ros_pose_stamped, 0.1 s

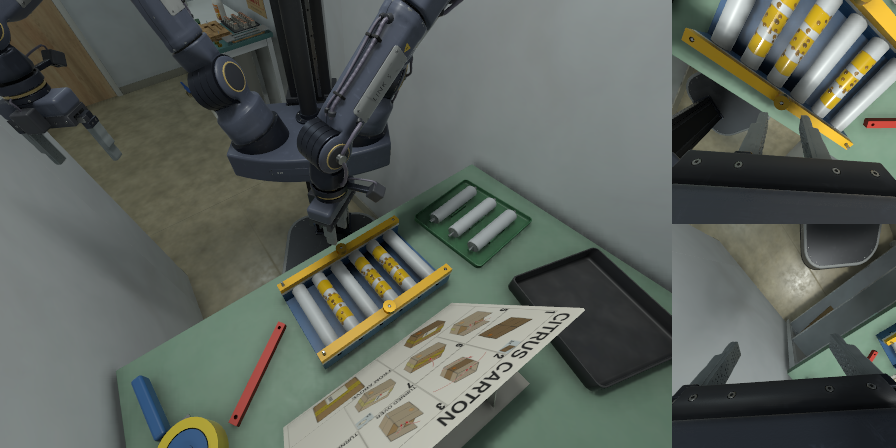R 341 -392 1129, 0 0 -100, 0 100 0, 110. L 415 85 942, 0 0 -100, 90 -43 0, 38. Base. Camera 810 136 1454, -63 -8 -78, -1 100 -9
right_pose: {position: {x: 0.3413, y: -0.3916, z: 1.1293}, orientation: {x: 0.000, y: -1.000, z: -0.001, w: 0.001}}
right_gripper: {position: 0.1100}
left_pose: {position: {x: 0.4153, y: 0.0853, z: 0.9420}, orientation: {x: -0.847, y: -0.532, z: 0.002, w: 0.000}}
left_gripper: {position: 0.0378}
base: {forward: 0.0000, left: 0.0000, turn_left: 0.000}

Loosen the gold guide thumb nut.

right_pose: {position: {x: 0.3413, y: -0.3917, z: 1.1292}, orientation: {x: 0.000, y: -1.000, z: -0.001, w: 0.000}}
left_pose: {position: {x: 0.4115, y: 0.0888, z: 0.9277}, orientation: {x: -0.856, y: -0.517, z: 0.003, w: 0.000}}
base: {forward: 0.0000, left: 0.0000, turn_left: -0.001}
